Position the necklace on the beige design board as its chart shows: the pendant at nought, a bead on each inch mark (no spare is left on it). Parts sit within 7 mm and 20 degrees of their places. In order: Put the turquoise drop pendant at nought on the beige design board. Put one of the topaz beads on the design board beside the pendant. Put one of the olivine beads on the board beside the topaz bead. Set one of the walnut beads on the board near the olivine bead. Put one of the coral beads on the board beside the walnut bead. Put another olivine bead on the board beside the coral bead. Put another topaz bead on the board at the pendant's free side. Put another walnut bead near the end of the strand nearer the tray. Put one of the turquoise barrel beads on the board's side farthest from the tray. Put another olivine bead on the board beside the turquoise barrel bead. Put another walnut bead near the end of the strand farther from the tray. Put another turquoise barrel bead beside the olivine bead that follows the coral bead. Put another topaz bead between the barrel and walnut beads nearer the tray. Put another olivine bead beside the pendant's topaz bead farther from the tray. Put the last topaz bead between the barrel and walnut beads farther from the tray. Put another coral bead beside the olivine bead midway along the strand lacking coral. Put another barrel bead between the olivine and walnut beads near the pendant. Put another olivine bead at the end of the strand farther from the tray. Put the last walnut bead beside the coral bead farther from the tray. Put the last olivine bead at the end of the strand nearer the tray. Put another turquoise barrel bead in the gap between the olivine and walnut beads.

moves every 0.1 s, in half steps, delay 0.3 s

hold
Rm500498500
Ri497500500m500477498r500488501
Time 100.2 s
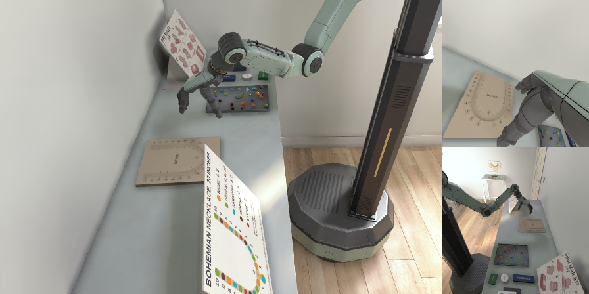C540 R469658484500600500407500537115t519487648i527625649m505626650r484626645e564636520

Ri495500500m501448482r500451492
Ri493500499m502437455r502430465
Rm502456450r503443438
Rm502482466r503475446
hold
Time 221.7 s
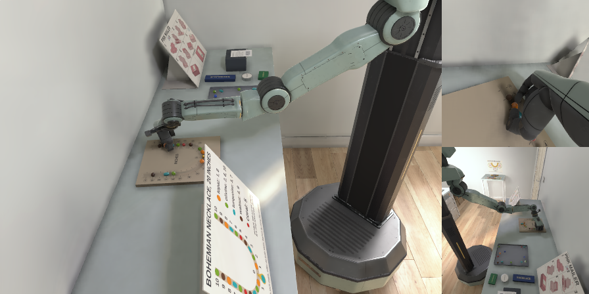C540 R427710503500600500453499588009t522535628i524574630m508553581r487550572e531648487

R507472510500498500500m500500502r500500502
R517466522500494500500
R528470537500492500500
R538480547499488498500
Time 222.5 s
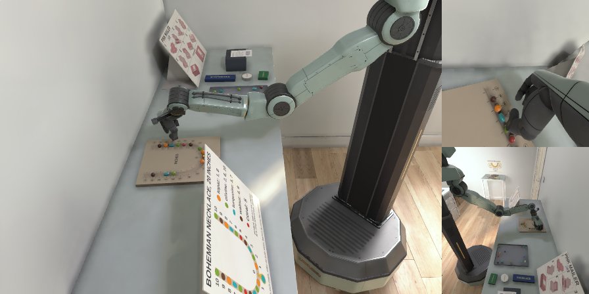C540 R433702511499600500447499585012t522535629i523578631m508552589r487549580e538659492

R563494583500480497500
R563496583500480500500
R563498583500480500500
R562498581499480498500
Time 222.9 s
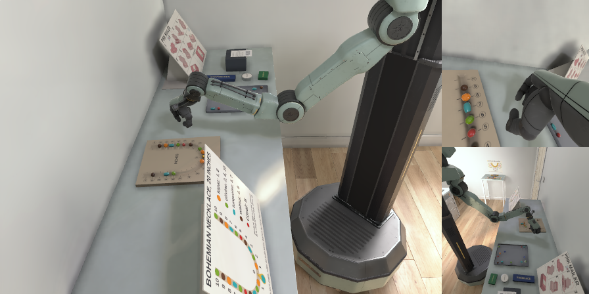C540 R447700530500600500434499576012t522535629i523578631m508552589r487549580e552674503

R560498583499482498500
R561500584500482500500
R563502583500480500500
R563502580500480500500
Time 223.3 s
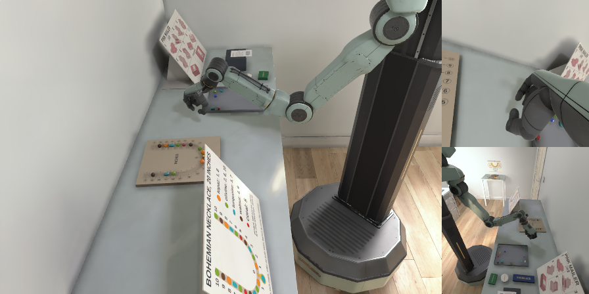C540 R460699546499600500424500565012t522535629i523578631m508552589r487549580e561679510

R563500583502480499500
R563502583500480497500
R562502581499482498500
R563504583500482500500
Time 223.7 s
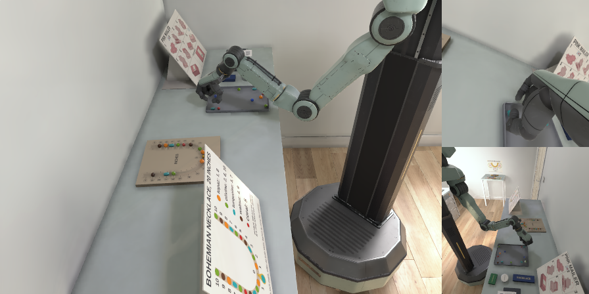C540 R473699564499600500415499553012t522535629i523578631m508552589r487549580e570683519

R563504583500480500500
R562504581500480500500
R560504580500482500500
R553506570499484498500
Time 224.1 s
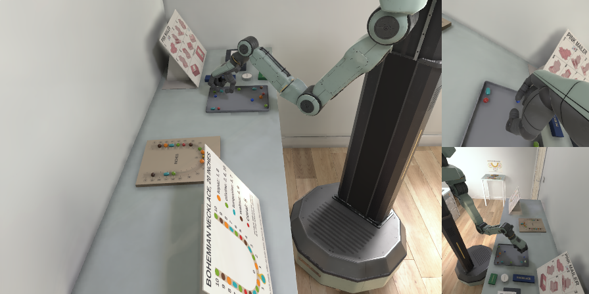C540 R488700583500600500408499539012t522535629i523578631m508552589r487549580e577684529

R543504557499486498500
R531502541500490500500
R519502526
R508500511502498499500
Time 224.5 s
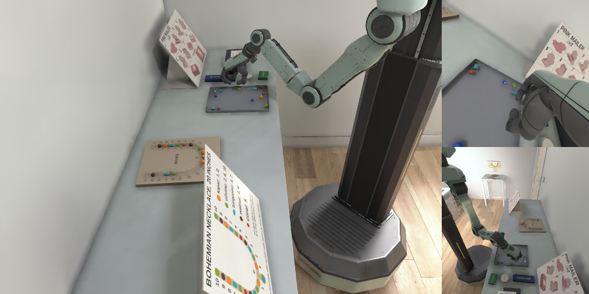C540 R501701600500600500403500525012t522535629i523578631m508552589r487549580e582682539

hold
R500500500500500500500
hold
hold
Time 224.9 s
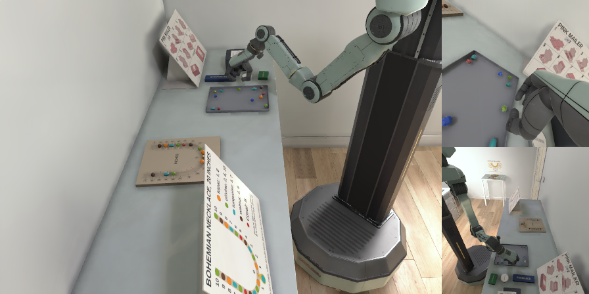C540 R506701607500600500402500520012t522535629i523578631m508552589r487549580e583680543

R500504497
R498520491
R496534485
R496540488
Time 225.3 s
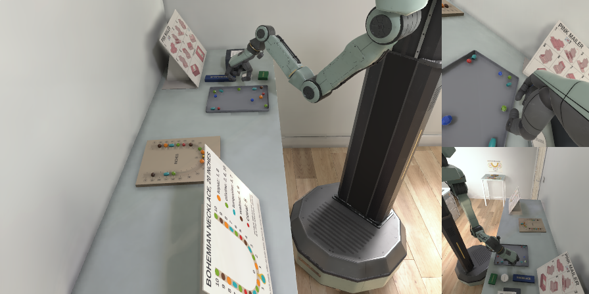C540 R506701607500600500402500520012t522535629i523578631m508552589r487549580e583680543

R498538494t500502500i500498500
R499526498t500505500i500495500
R500516500
Ri500495500
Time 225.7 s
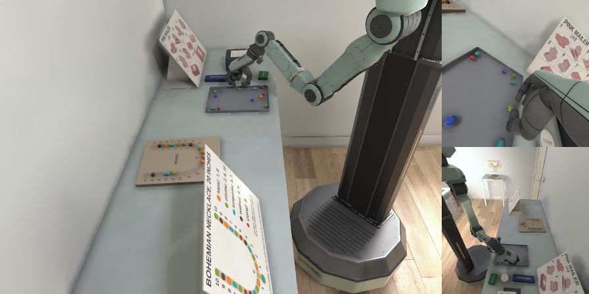C540 R505709604500600500402500520011t522535629i523578631m508552589r487549580e585682540

Ri500495500
Rt500501500i501495500
Rt500502500i501495500
Rt500503500i501495500
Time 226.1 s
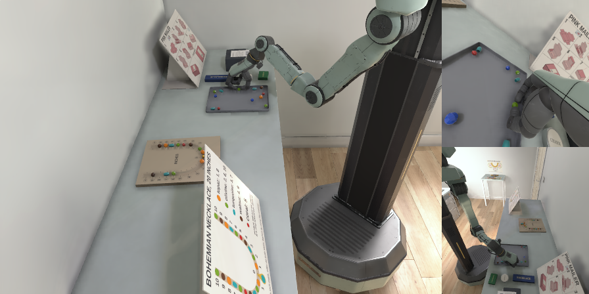C540 R505712604500600500402500520004t522539629i524573631m508552589r487549580e586683539

Rt500500499i500499499
Rt501502499i500498498m500500497r500500497
Rt501502498m500500496r500500496
Rt501504499i501497499
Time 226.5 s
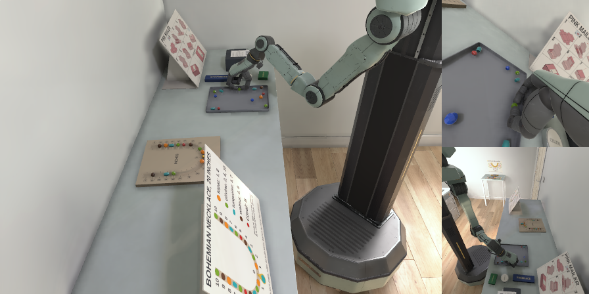C540 R505712604500600500402500520001t522540629i525568632m508552589r487549580e586683539

R500490500t500503499m500500496r500500497
R500480497i500497499m500500496r500501497
R496470485
R489466466
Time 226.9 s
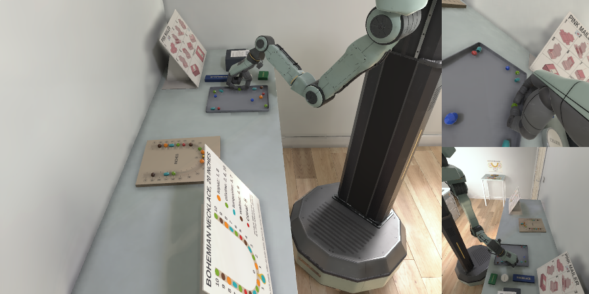C540 R505712604500600500402500520001t522540628i525568631m508552586r487549576e586683539

R480470440
R473480418
R469486406
R468488401
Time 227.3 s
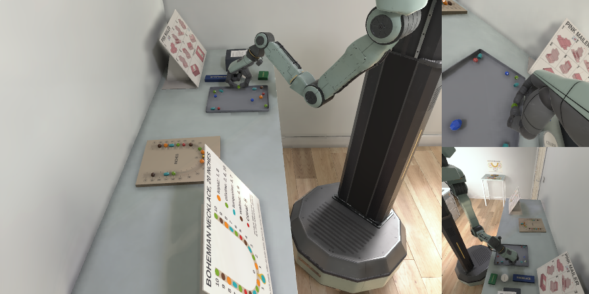C540 R504706601499600500402499520001t522540629i524568631m508552582r487550573e585683538

R468490399
R467492397499500498500t501503499
R466494398m500500499r499500499
R466496398
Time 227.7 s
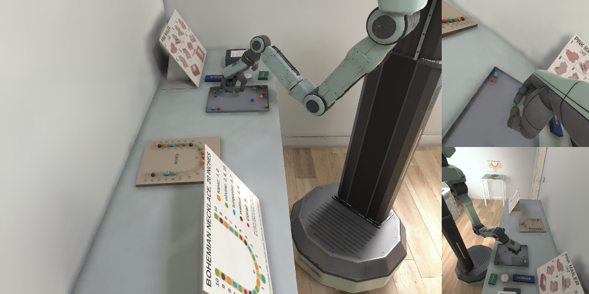C540 R497702581500600500402499520001t522540629i524568631m508552582r487550573e583687528

R467496397r500501498
R468496399
R468498399
R466498398
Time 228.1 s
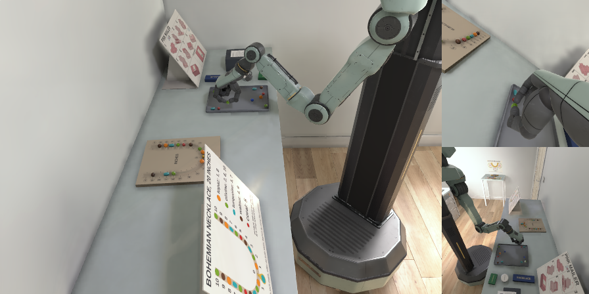C540 R490701558500600500402500521001t522540629i524568631m508552581r486550572e582689518

R466498398
R467500397
R468502399
R468500399
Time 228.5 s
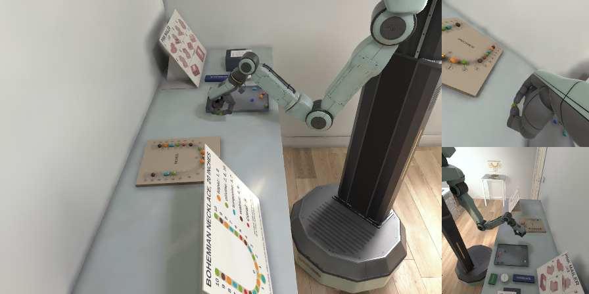C540 R482700535500600500402500521001t522540629i524568631m508552581r487551571e580690509

R467502400
R466504398
R467506397
R468506399
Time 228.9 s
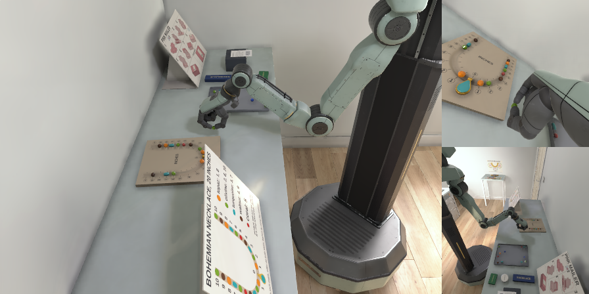C540 R475700512500600500402500521001t522540629i524568631m508552581r487551571e577690501

R469510403
R472514411
R477520427
R483524448
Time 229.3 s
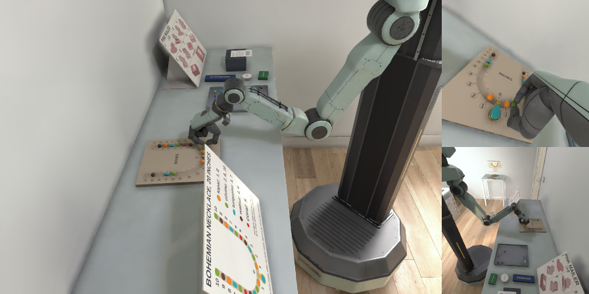C540 R467702489501600500402501521001t522540629i524568631m508552581r487551571e572687492

R491526474
R498526494t500503499m500500499
R501520502t500501500i500499500
R501510502t500499500i500501500m500500501
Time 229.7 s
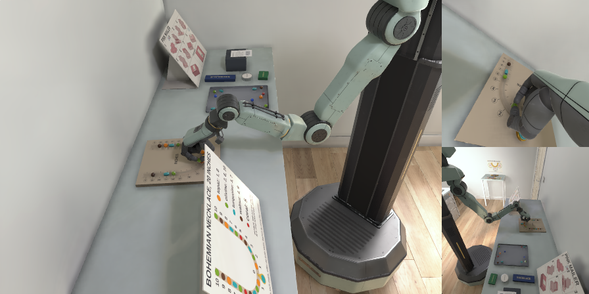C540 R462706472501600500402501521001t522540629i524568631m508552581r487551571e568685485

R500504500m500500501
R500502500t500498500i500501500
Rt500498500i500502500
Rt500497500i499503500
